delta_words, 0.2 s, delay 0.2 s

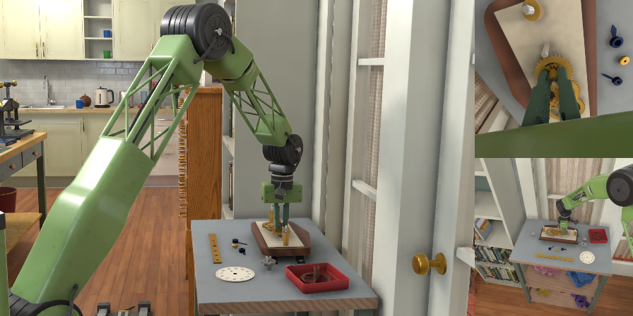R 132 463 1514, 0 100 0, -99 0 -11, 13. Base. Camera 526, 0 16 99, 100 -1 0

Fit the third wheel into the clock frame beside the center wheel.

R tipaway 0 open 15 B500500500
